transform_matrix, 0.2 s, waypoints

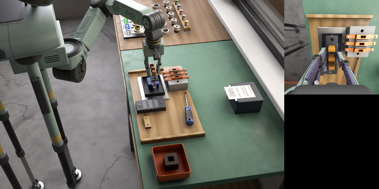R 575 -60 119, 0 1 -100, 99 -15 0, 32. Base. Camera 219 -1094 1012, 20 69 -69, 96 -30 -1
matrix: 0.147 0.989 0.001 0.575 0.989 -0.147 0.007 -0.060 0.007 0.000 -1.000 0.119; gripper: 0.032
base: 0.000 0.000 0.000

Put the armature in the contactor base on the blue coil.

matrix: 0.154 0.988 0.004 0.575 0.988 -0.154 0.004 -0.060 0.004 0.003 -1.000 0.115; gripper: 0.028
